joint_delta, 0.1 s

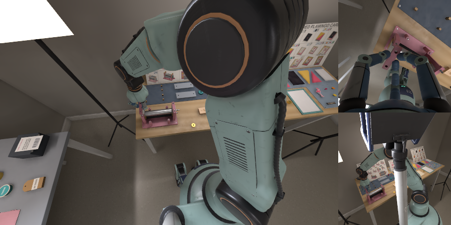R joints -37 23 102 -5 46 130, 385 302 161, 2 4 -100, 0 -100 -4, 14, tips 0 -19 147, 10 8 145, -10 9 145. Torso joints 267. Base. Camera 37 201 694, 47 -7 -88, -14 -99 0

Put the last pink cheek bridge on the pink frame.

R501504503501492501486t500508497i497495498m503496498
